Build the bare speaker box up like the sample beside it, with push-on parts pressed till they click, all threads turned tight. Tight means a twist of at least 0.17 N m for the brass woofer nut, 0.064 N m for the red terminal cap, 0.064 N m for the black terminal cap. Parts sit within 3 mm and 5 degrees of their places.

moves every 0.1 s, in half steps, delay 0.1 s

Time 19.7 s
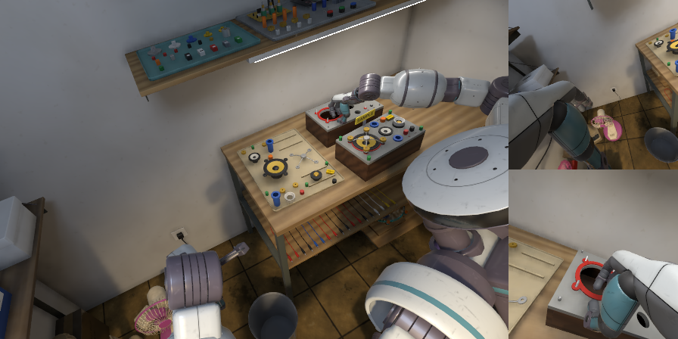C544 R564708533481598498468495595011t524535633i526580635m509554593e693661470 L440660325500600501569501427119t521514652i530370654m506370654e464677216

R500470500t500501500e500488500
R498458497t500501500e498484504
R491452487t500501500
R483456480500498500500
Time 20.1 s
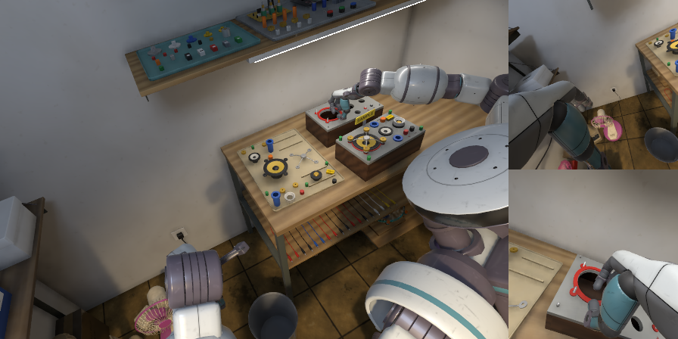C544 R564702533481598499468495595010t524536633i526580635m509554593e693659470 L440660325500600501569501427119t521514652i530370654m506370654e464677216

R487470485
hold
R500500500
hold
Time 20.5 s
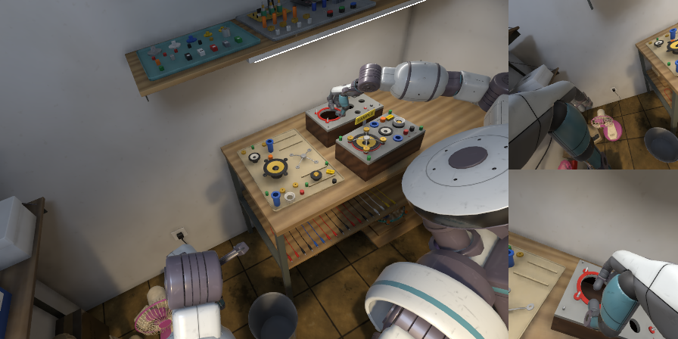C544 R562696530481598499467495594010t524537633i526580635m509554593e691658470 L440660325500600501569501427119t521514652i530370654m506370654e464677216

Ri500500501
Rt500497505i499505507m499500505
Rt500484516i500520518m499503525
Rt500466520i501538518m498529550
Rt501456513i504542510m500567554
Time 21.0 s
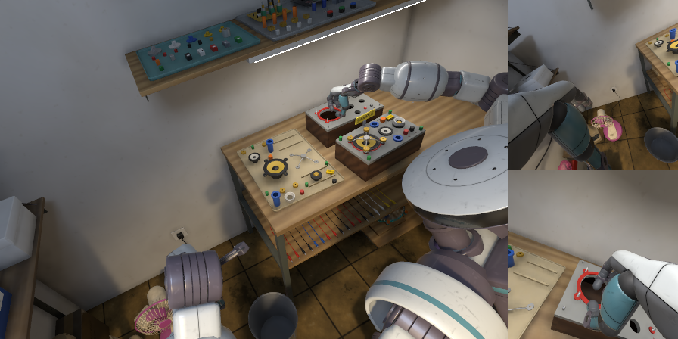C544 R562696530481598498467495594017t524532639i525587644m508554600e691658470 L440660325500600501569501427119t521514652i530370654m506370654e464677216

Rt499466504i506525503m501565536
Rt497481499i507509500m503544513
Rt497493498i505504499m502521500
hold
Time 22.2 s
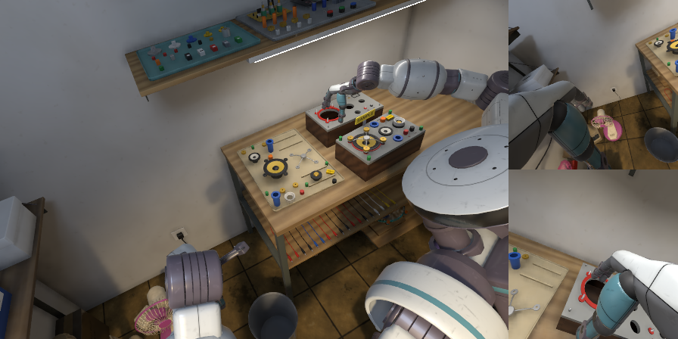C544 R558691525482598498466495594100t522499653i533619656m509621654e688656472 L440660326500600500569501427119t521514652i530370654m506370654e464677216

R426490413501492494500t500511500i501492499m500489500e441476525
R427498415501492494500t500511500i501490500m500489500e439478524
R428500414499492496500t500512500i500490500m500489500e437476523
R428504414499492496500t500510500i500489500m500489500e430480523
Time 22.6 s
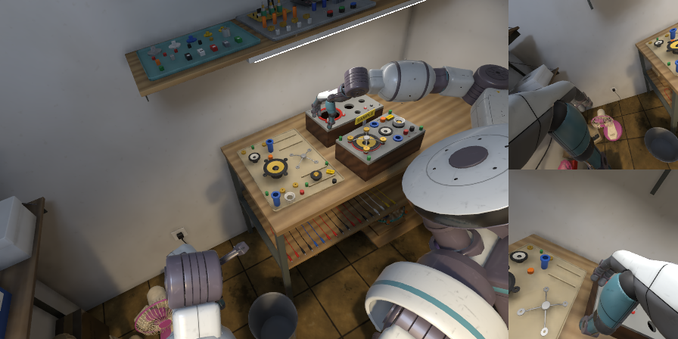C544 R543689508486599498460496592075t522513653i534609654m509608654e677651477 L440660325500600500569501427119t521514652i530370654m506370654e464677216

R427506415499492496500t500502500i500489500m500489500e425480522
R427510415501490494500t500501500i500494500m500495500e418476519
R428510414501490494500t500501500i500495500m500496500
R428512414499492496500i500496500
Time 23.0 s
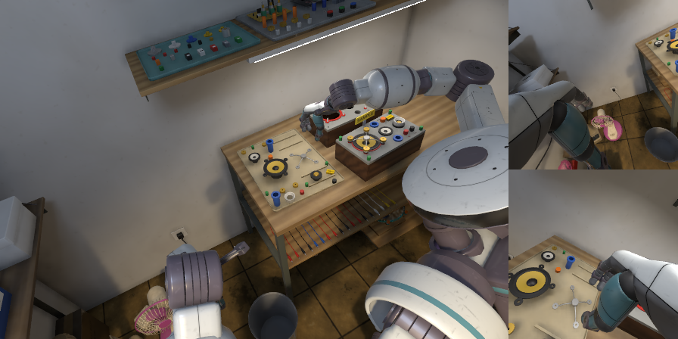C544 R528690489489599498455497589056t522520653i534597654m509595654e661647481 L440660325499600500569501427119t521514652i530370654m506370654e464677216

R427514415499494496500t500501500i500498500e403482513
R427516415501492494500t500499500m500500501e400476508
R428516414501492494500t500499500m500500501e399478503
R429518415501492494500t500509499i499495499m500496499e397486500
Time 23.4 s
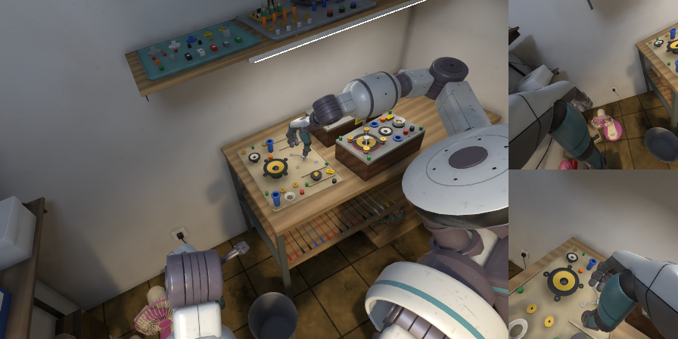C544 R513693471493600498450498586052t522521653i534594654m509594654e641642484 L440660326499600500569501427119t521514652i530370654m506370654e464677216

R429520415501492494500t500502500i500499500m500499499e397492497
R428522416500492497500m500501499e395492491
R431526417500492497500m500502501e396492486
R432532418502492496500e397498483
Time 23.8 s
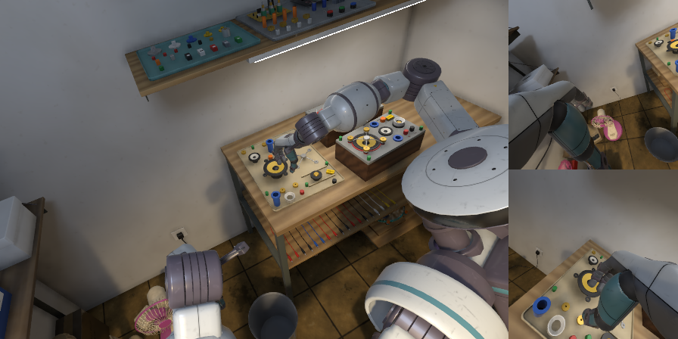C544 R498697452497600499445500583048t522524653i534592654m509592654e618640483 L440660326500600500569501427119t521514652i530370654m506370654e464677216

R436540421502492496500e396508478
R452544443500494497500e428512485
R479546474
R497534495
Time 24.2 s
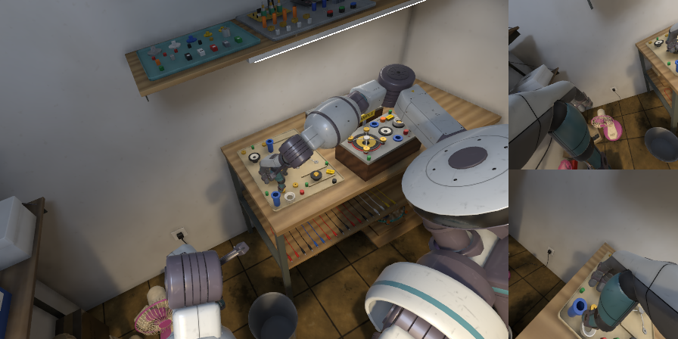C544 R485705437501600500440500580050t521523653i534593654m509593655e598641479 L440660325500600500569501427119t521514652i530370654m506370654e464677216

hold
hold
hold
R503516500
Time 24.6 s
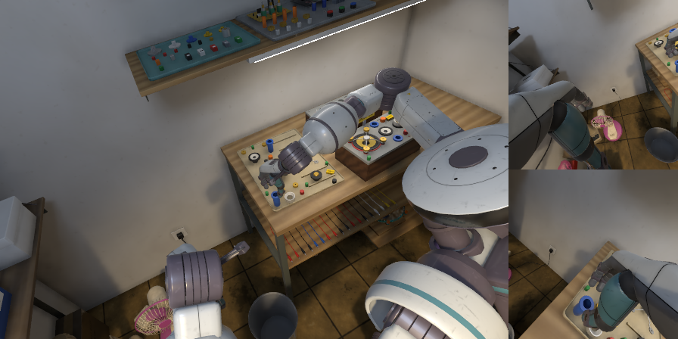C544 R485709436500600500440501580050t521523653i534593654m509593655e597643479 L440660326500600501569501427119t521514652i530370654m506370654e464677216

R505532504
R505536504
R503528500
R500518500
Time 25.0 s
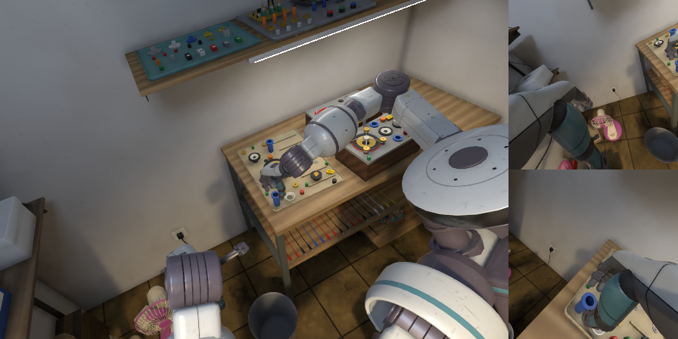C544 R485714437500600500440501580050t521523653i534593654m509593655e597646480 L440660326500600501569501427119t521514652i530370654m506370654e464677216

R500512500e500498500
R500506500e500498500
hold
Rt500502500i500499500m500497499
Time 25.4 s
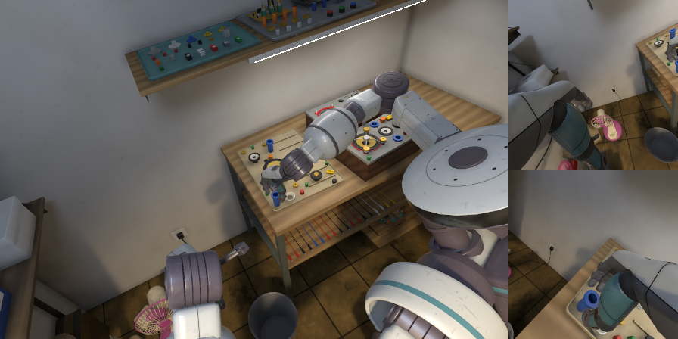C544 R485717436500600500440500580050t521523653i534593654m509593655e597647480 L440660325500600501569501427119t521514652i530370654m506370654e464677216

Rt500505500i500496500m500494499
hold
Rt500504500i500496500m500496500
Rt500503500i500496500m500496500
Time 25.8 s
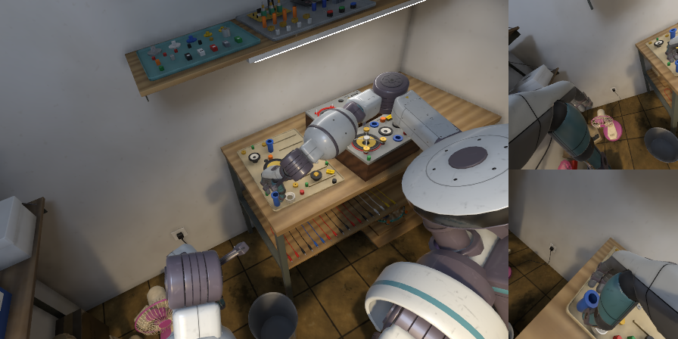C544 R485717436500600500440500580042t522526653i534590654m509589654e597647480 L440660325500600501569501427119t521514652i530370654m506370654e464677216

Rt500503500i500496500m500496500
Rt500503500i500496500m500496500
Rt500504500i500496500m500496500
Ri500496500m500496500
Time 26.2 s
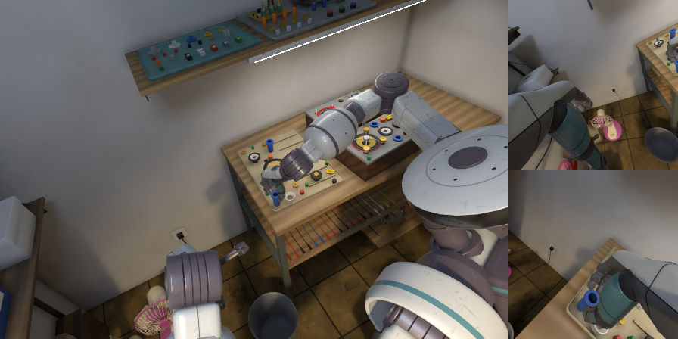C544 R485717436500600500440500580035t522530653i534586654m509584654e597647480 L440660325500600501569501427119t521514652i530370654m506370654e464677216

Rt499499500i500496500m500499500
Rt500502500i500499500
Rt500507498i499499499m500498499
Rt501512498i499497499m500496499
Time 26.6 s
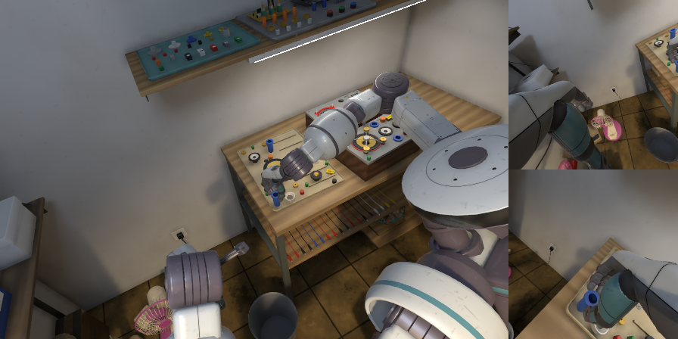C544 R485717436500600500440500580032t521529653i534582655m509582654e597647480 L440660325500600501569501427119t521514652i530370654m506370654e464677216

Rt501508498i499497499m500497499
Rt500507499m500496499
R500494500i500496499
R500488500
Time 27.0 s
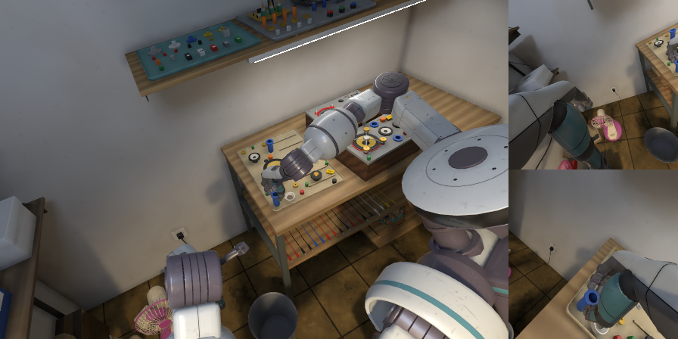C544 R485717436500600500440500580030t522532653i533584654m509582654e597647480 L440660325500600501569501427119t521514652i530370654m506370654e464677216

R500482500t500508499
R500478500i499495499m500495498
R500472500t500509498
R500470500e503480498
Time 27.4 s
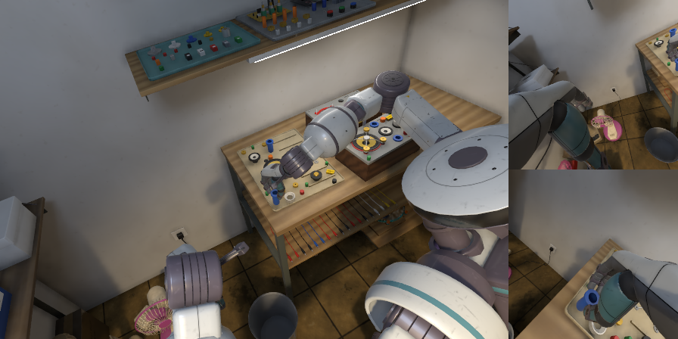C544 R485714436500600500440501580030t522532653i534583654m509582654e597646480 L440660325500600501569501427119t521514652i530370654m506370654e464677216

R500480500t500510498
hold
hold
hold
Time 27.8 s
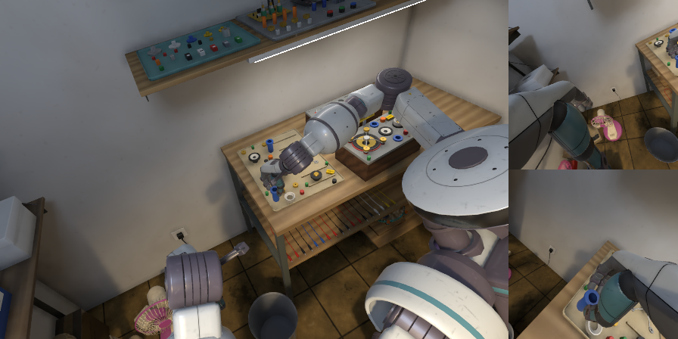C544 R485710436500600500440500580030t522532653i533583654m509582654e598643479 L440660325500600501569501427119t521514652i530370654m506370654e464677216

R501474502t501511498
R506450508i500495499
R521434529m499494498e542466504
R538436554t500511497i499494499e566472509
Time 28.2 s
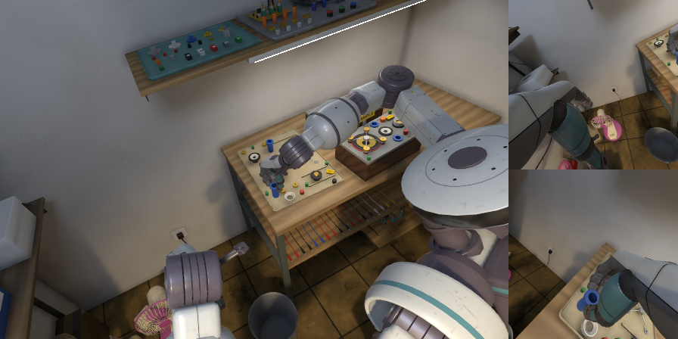C544 R486703438500600500440500580029t522532653i534583654m509582654e599641479 L440660325500600501569501427119t521514652i530370654m506370654e464677216

R551444572e584484514
R557456580e588494513
R558464584500502500500e593500512
R558468584e589500508
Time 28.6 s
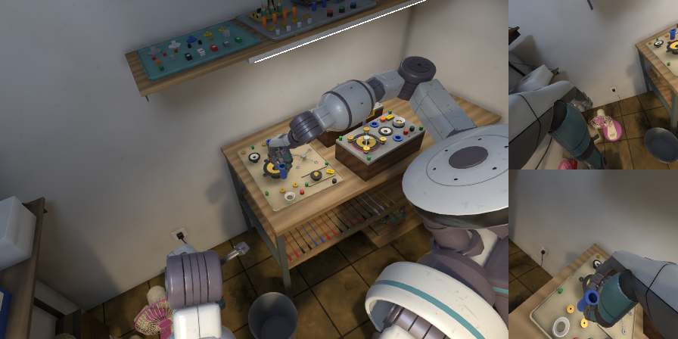C544 R497692453500600500440500580029t522533653i533583655m508581654e615637482 L440660326500600501569501427119t521514652i530370654m506370654e464677216

R558474584e591506506
R559476586e586510503
R560478587499502498500e582512501
R560478587e579510497
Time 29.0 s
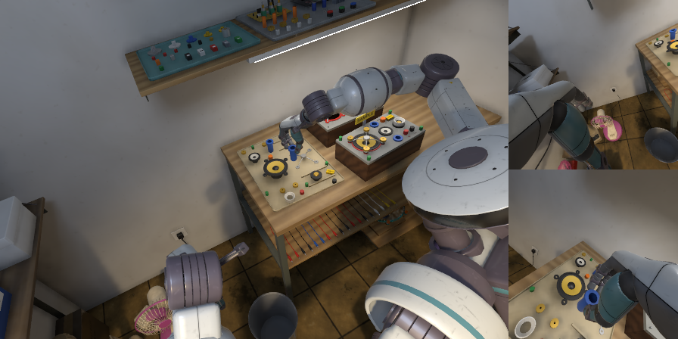C544 R509687471500600500441500581029t522533653i533583655m508581654e634638483 L440660325500600501569501427119t521514652i530370654m506370654e464677216

R559480586e575512495
R561484585e571514493
R560484587e566516492
R560486587e565516491
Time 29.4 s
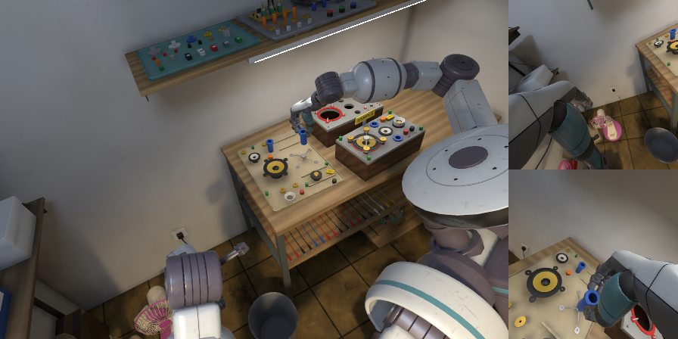C544 R522682490501600499441501581029t522533653i533583655m508581654e650641483 L440660325500600501569501427119t521514652i530370654m506370654e464677216

R560488587e559516490
R562490586502502499500e553514489
R561490589e551514488
R560490587e542514490
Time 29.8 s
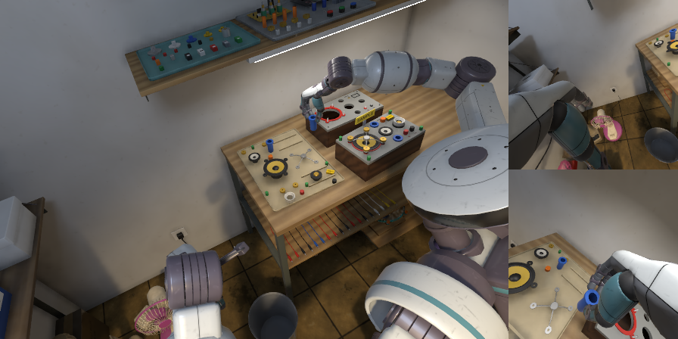C544 R535680508501600499442501581029t522533653i533583655m508581654e663644480 L440660325500600501569501427119t521514652i530370654m506370654e464677216

R560490587e537514490
R562492586500502500500e536508489
R562496586
R560496587
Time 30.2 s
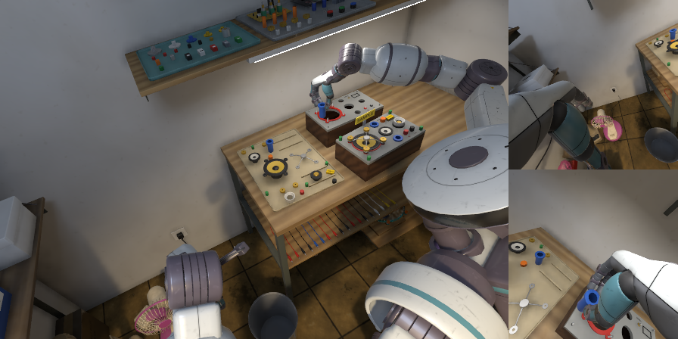C544 R548678527501600499443502582029t522533653i533583655m508581654e671647478 L440660325500600501569501427119t521514652i530370654m506370654e464677216

R560496587
R561498589e520508493
R561500589e514504495
R560502587e506500498
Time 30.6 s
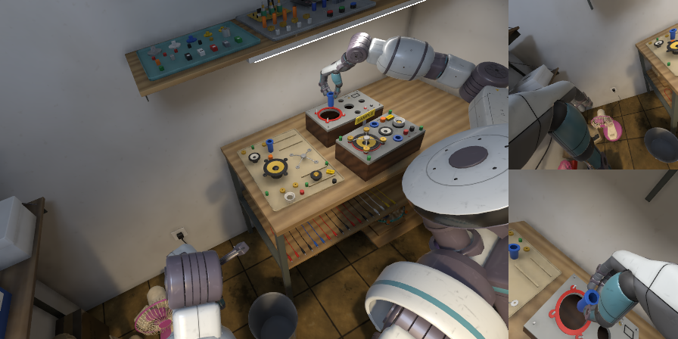C544 R561678546501600499442502582029t522533653i533583655m508581654e676649477 L440660326500600501569501427119t521514652i530370654m506370654e464677216

R562506586502502499500
R559510586
R553528578
R544542565
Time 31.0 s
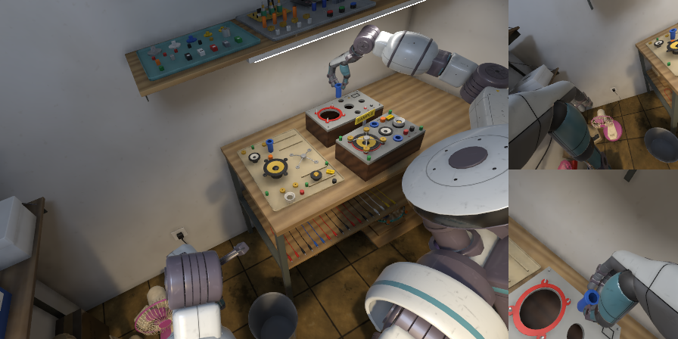C544 R573679565501600499443502582029t522533653i533583655m508581654e677651477 L440660325500600501569501427119t521514652i530370654m506370654e464677216

R527548537
R509544513e508506497
R500528500e506502498
hold
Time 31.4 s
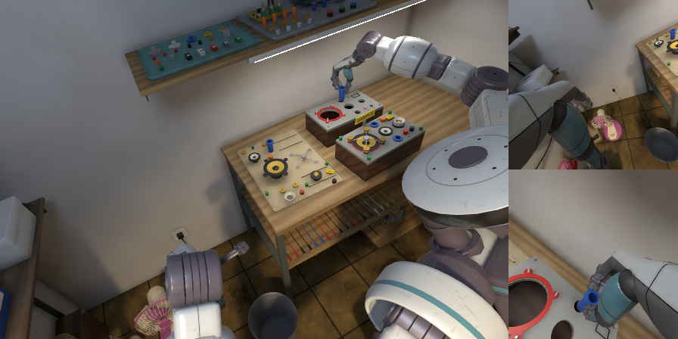C544 R578689571501600499443502582029t522533653i533583655m508581654e678653477 L440660326500600501569501427119t521514652i530370654m506370654e464677216

hold
hold
R499504498498500501500
R496508498
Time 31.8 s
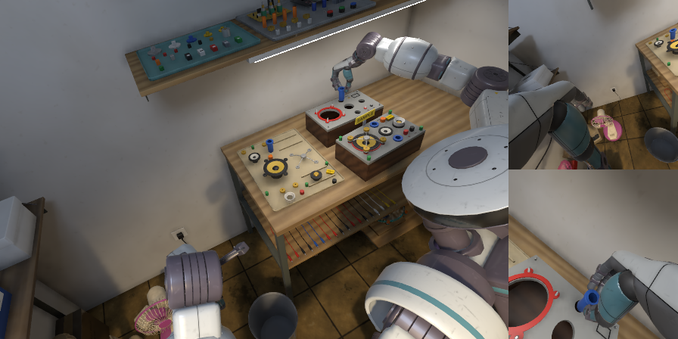C544 R578689571501600499443501582029t522533653i533583655m508581654e678654477 L440660325500600501569501427119t521514652i530370654m506370654e464677216

R496510501t499511498m500495499
R496510501
R500508500
R504506499501500502500
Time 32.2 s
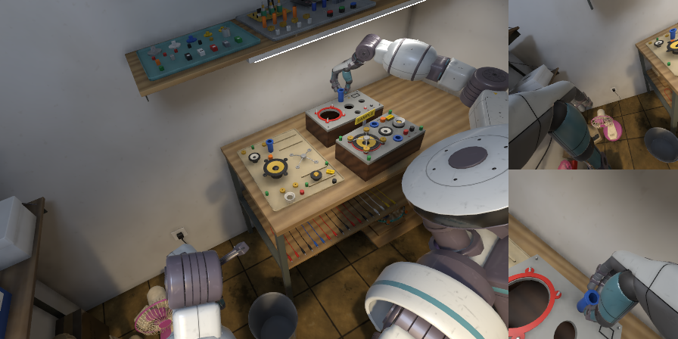C544 R577692571501600498443502582029t521533653i533582655m508582654e678654477 L440660325500600501569501427119t521514652i530370654m506370654e464677216

R504506499
R500506500
hold
hold
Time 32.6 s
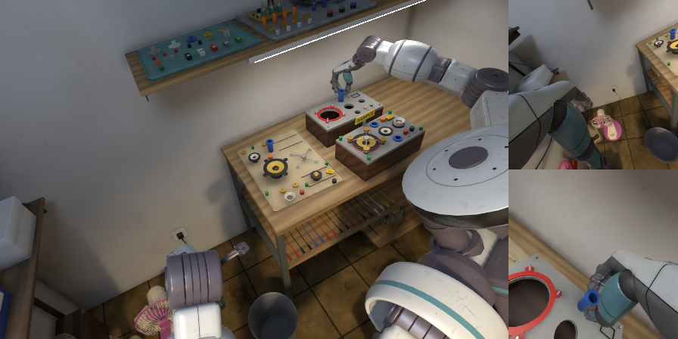C544 R578693571500600499443501582029t521533653i533582655m508582654e679655476 L440660325500600501569501427119t521514652i530370654m506370654e464677216

hold
hold
R500516500
R500532500
R501542502t502511497
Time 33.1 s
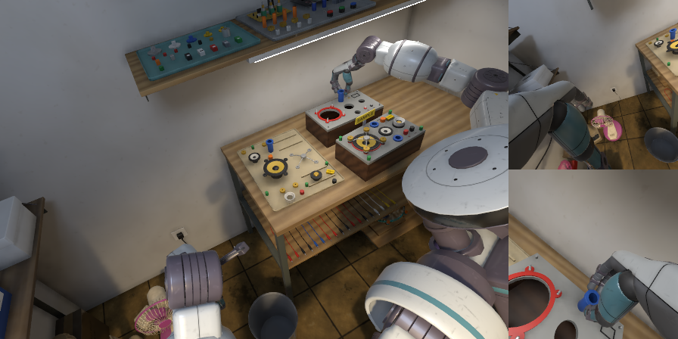C544 R577694571500600499443501582029t520533653i533582655m508582654e679655477 L440660325500600501569501427119t521514652i530370654m506370654e464677216

R501540502
R502534499
R500524497
R499512498
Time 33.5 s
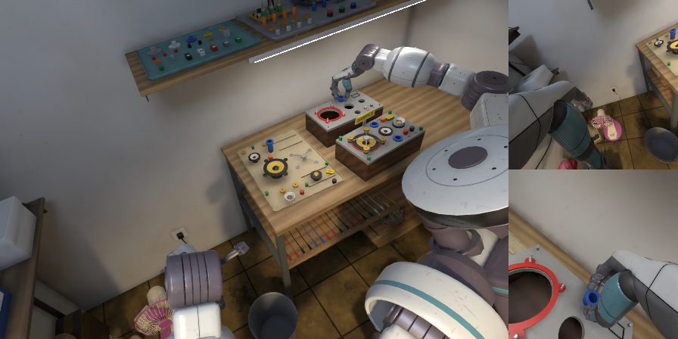C544 R578702571500600499443501582029t522533653i533583655m508582654e680658476 L440660326500600501569501427119t521514652i530370654m506370654e464677216

hold
R500504500
hold
Rt500508499i500496499m500496499
Rt500503500i500499500m500499500
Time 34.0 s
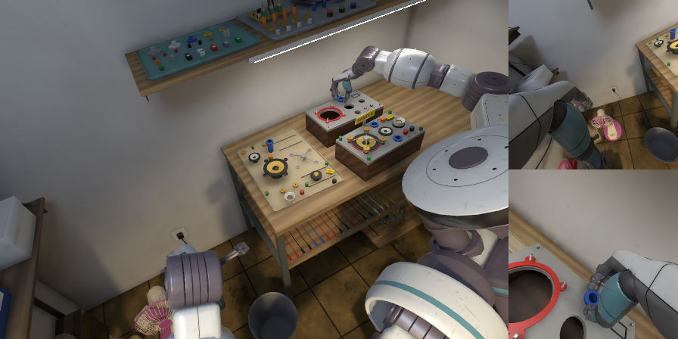C544 R578703571500600499443501582029t521532653i533582654m508581654e680658476 L440660325500600501569501427119t521514652i530370654m506370654e464677216

Rt500499500i500501500m500501500
hold
Ri500501500m500501500
Rt500499500i500502500m500502500
Rt500497500i500504500m500504500
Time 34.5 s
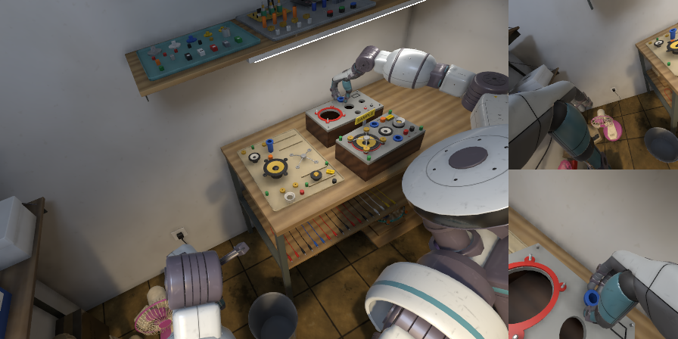C544 R578703571500600499443501582032t521531653i534583654m508583654e680658476 L440660325500600501569501427119t521514652i530370654m506370654e464677216

Rt500493500i500508500m500509500
Rt500492500i500509500m500510500
Rt500493500i500508500m501509500
hold
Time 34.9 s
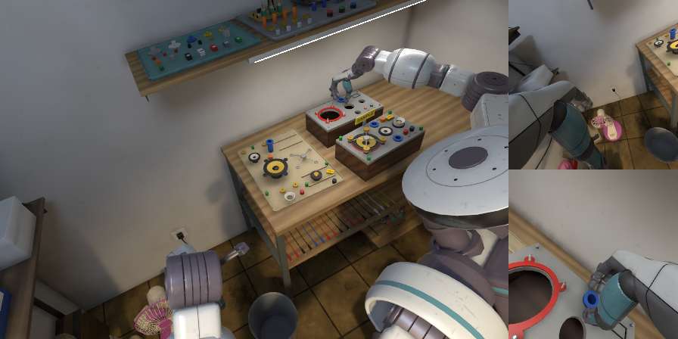C544 R578703571500600499443501582044t521525653i534589654m508590654e680658476 L440660325500600501569501427119t521514652i530370654m506370654e464677216

R501496502t500499500m500499500
R502488499i500498500m500497500
R502482499t500501500i500497500m500496500
R502482499t500503500m500498500e502490499
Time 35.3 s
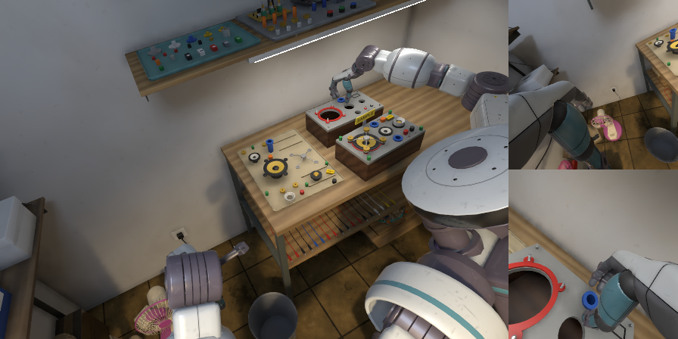C544 R578702571500600499443501582051t521522653i534594654m509593654e680658476 L440660326500600501569501427119t521514652i530370654m506370654e464677216

R502488499e502490499
hold
R500502500
Ri500499500m500499500
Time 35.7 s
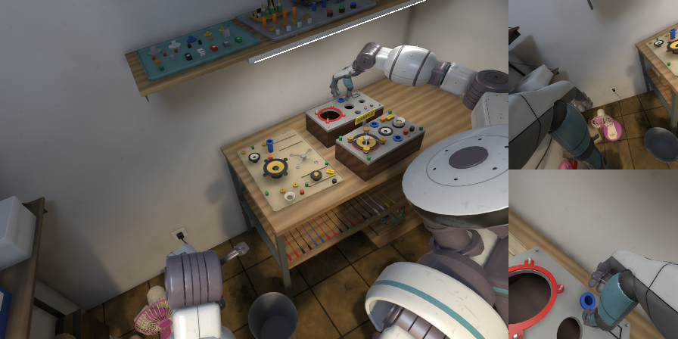C544 R578700571500600499443501582046t521525653i533591654m509591654e680657476 L440660325500600501569501427119t521514652i530370654m506370654e464677216

Rt500503500i500496500m500495500
Rt500504500
Ri500496500m500495500
Rt500503500i500496500m500495500
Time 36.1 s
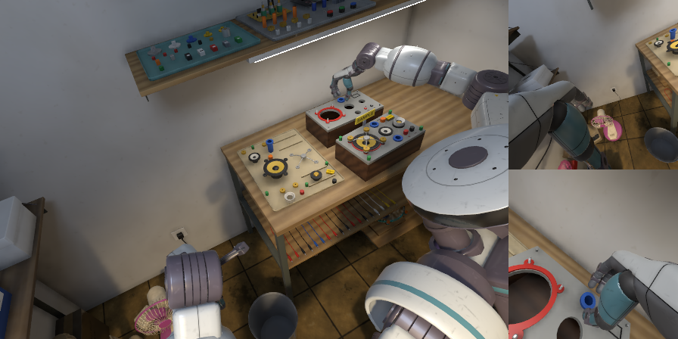C544 R578700571500600499443501582040t521527653i533588654m509587654e680657476 L440660325500600501569501427119t521514652i530370654m506370654e464677216

Rt500503500i500496500m500495500
Rt500503500i500496500m500495500
Rt500503500i500496500m500495500
Rt500504500i500496500m500495500
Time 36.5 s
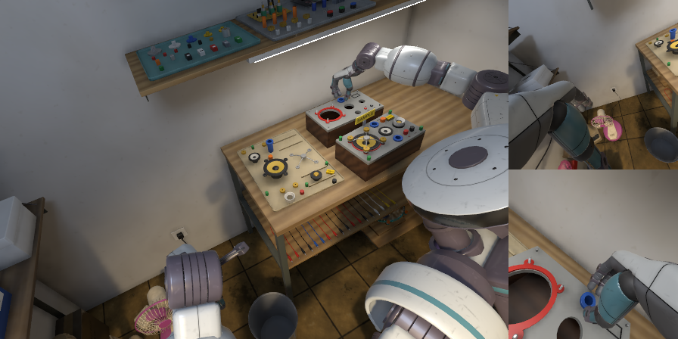C544 R578700571500600499443501582032t522530653i533584654m509581654e680657476 L440660325500600501569501427119t521514652i530370654m506370654e464677216

Ri500496500m500495500
Rt500504500i500496500m500495500
Rt500504500i500496500m500495500
Rt500504500i500496500m500495500
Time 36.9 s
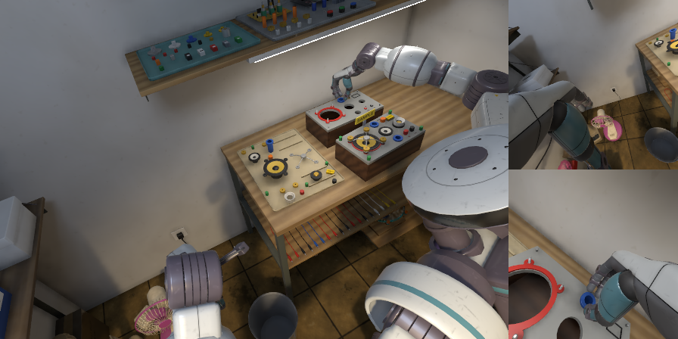C544 R578700571500600499443501582022t522534653i533579654m509575654e680657476 L440660325500600501569501427119t521514652i530370654m506370654e464677216

Rt500504500i500496500m500495500
Rt499504500i500496500m500495500
Rt499504500i500496500m500495500
Rt500504500i500496500m500495500
